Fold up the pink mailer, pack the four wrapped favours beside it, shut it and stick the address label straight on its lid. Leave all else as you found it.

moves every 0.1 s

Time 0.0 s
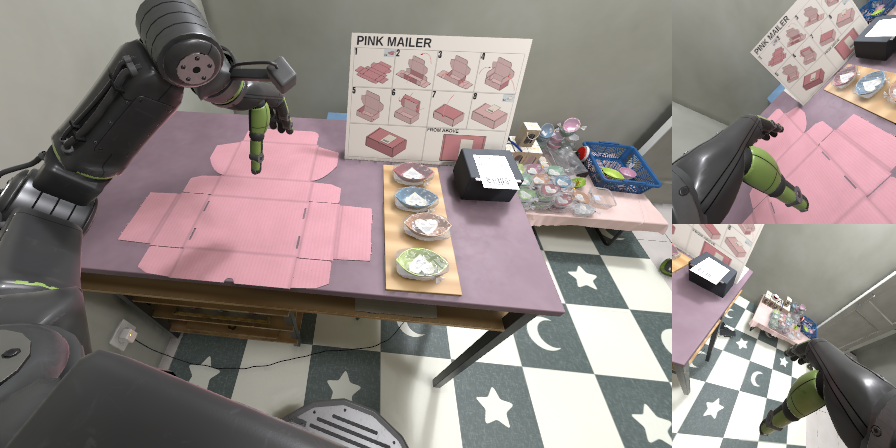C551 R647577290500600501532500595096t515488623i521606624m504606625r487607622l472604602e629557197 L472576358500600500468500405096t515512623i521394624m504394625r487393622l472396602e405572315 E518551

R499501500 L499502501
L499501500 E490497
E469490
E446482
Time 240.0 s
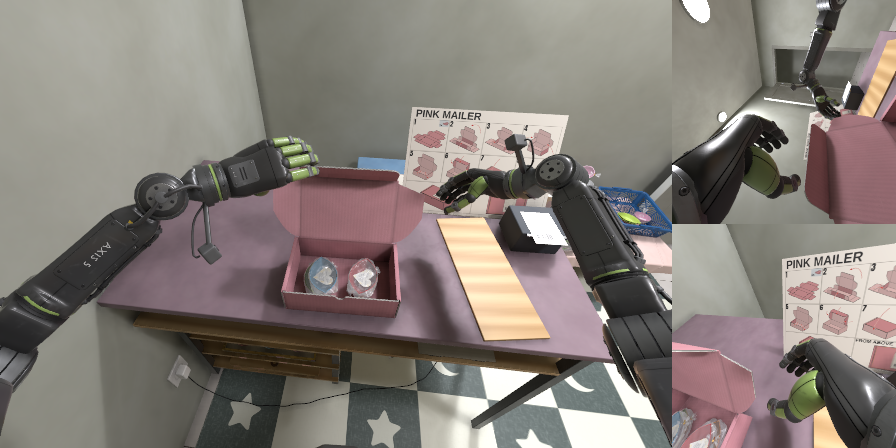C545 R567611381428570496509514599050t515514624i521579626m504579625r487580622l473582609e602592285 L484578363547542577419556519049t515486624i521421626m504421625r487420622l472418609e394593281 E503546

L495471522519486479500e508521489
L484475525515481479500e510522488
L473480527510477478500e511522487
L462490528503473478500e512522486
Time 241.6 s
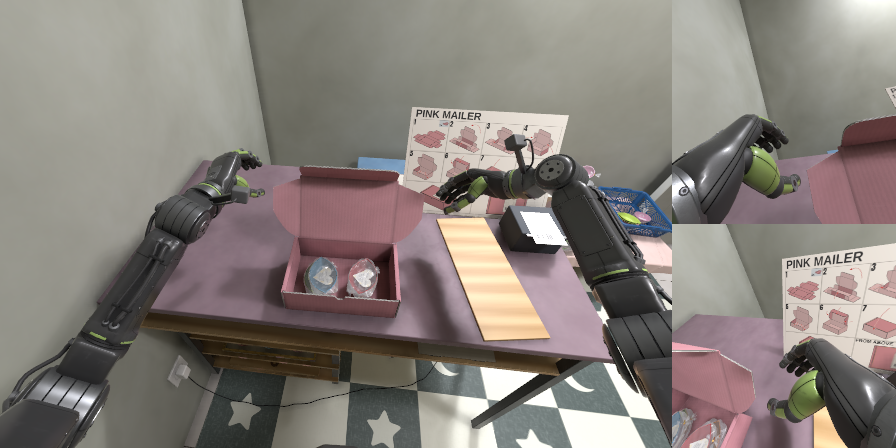C545 R567611381428570496509514599050t515514624i521579626m504579625r487580622l473582609e601592285 L457601385542570558520555419049t515486624i521421626m504421625r487420622l472418609e411612276 E503546

L494527493477503488500e491495498
L490524491478503490500e489493498
L487520489479504492500e487492498
L485516488481505493500e486492498
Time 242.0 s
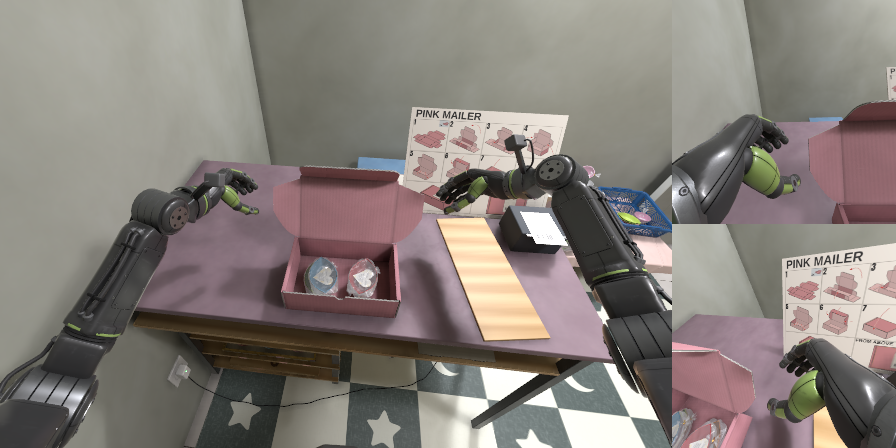C545 R567611381428570496509514599050t515514624i521579626m504579625r487580622l473582609e602592285 L453610380554577534522527406049t515486624i521421626m504421625r487420622l472418609e408610276 E503546

L484511487483505494500e485491497
L483508486485506495500e485491497
L484504485487506495500e486491497
L485501485488506496500e486491496
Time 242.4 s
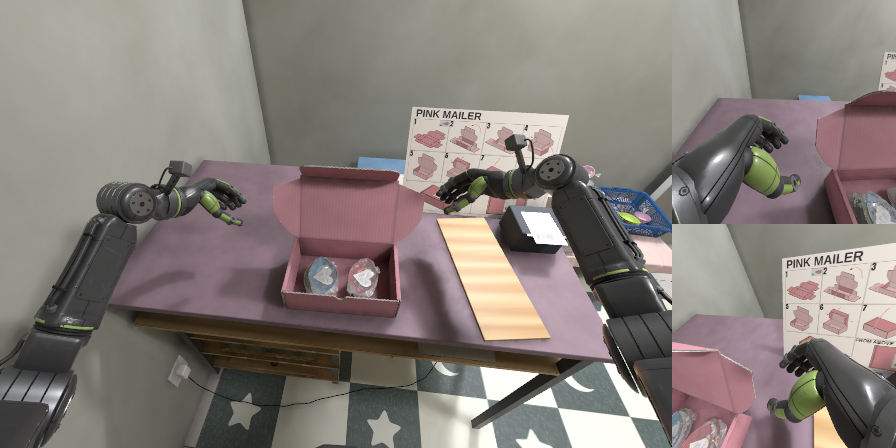C545 R567611380428570496509514599050t515514624i521579626m504579625r487580622l473582609e602592285 L446613373563577512515503401049t515486624i521421626m504421625r487420622l472418609e403607275 E503546

L486498486490507496500e487491497
L487497488492507496500
L490496489494506496500
L492495491496505497500
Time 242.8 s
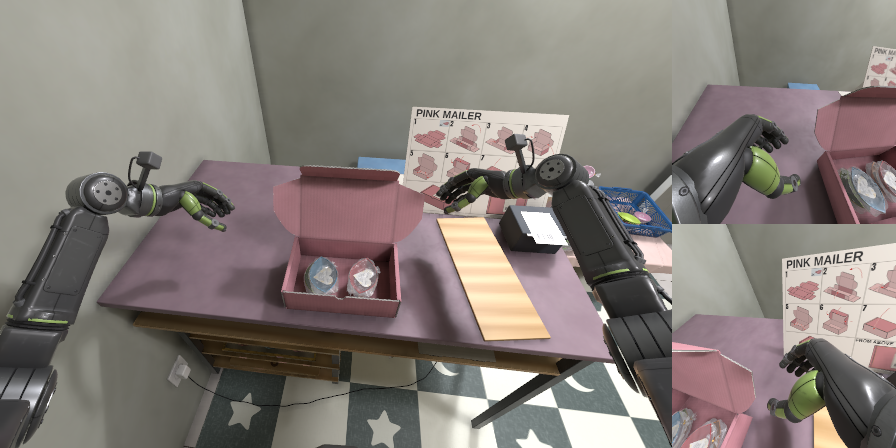C545 R567611381428570496509514599050t515514624i521579626m504579625r487580622l473582609e602592285 L439611365568573495504489401049t515486624i521421626m504421625r487420622l472418609e399603275 E503546

L494496493497504498500
L495497495497503498500
L497499497
L500500499
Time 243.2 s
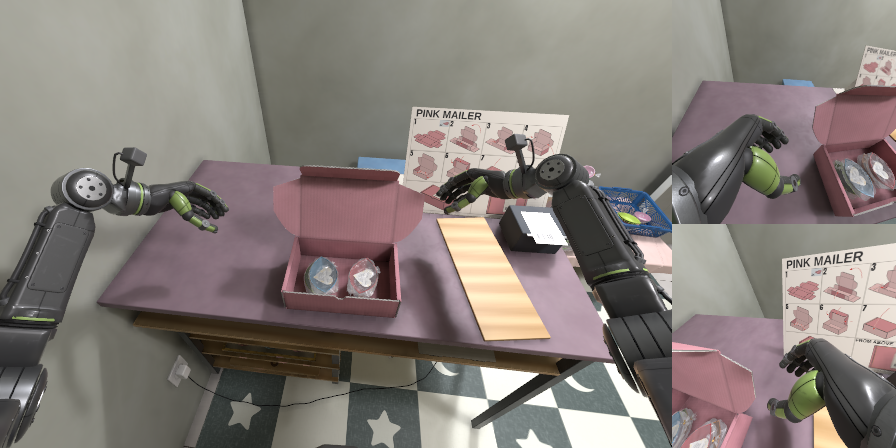C545 R567611381428570496509514599050t515514624i521579626m504579625r487580622l473582609e602592285 L437609363570571490500486401049t515486624i521421626m504421625r487420622l472418609e397602275 E503546

hold
hold
hold
L509502517
L517502532500501499500
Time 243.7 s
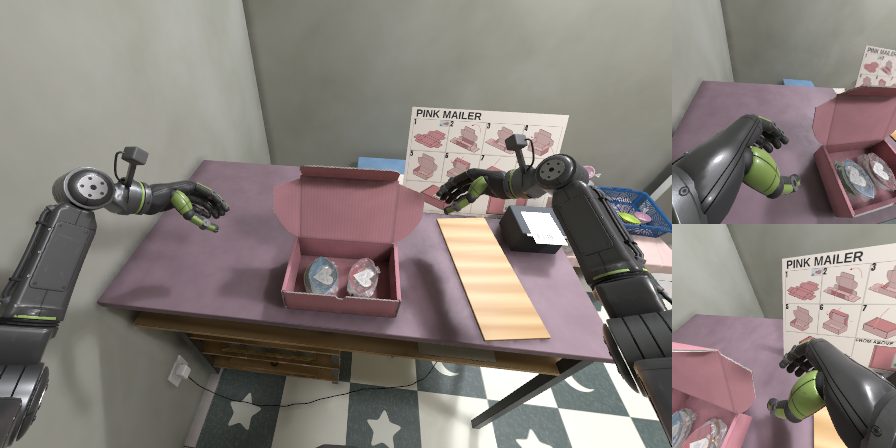C545 R567611381428570496509514599050t515514624i521579626m504579625r487580622l473582609e602592285 L439609365569571490500486401049t515486624i521421626m504421625r487420622l472418609e399602277 E503546

L521502539
L521502539
L521501537
L519501534
